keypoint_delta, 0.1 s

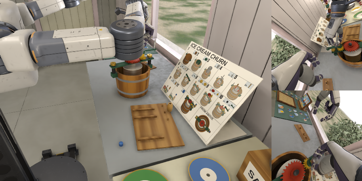R 34 307 943, 0 100 0, 46 0 89, 17, tips 15 30 124, 24 62 125, 6 62 125, -10 42 56, -22 42 51. L 20 229 1123, 0 100 0, -85 0 53, 34, tips 15 -22 124, 24 -71 125, 6 -71 126, -10 -40 66, -22 -39 59. Base. Camera 1341, 0 53 85, 100 0 0

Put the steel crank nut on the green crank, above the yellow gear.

R501500499504500515491499488t501512497i499494498m500495498r500500500l500500500 L500500500495500503503500498t500500500i500500500m500500500r500500500l500500499 B500500500
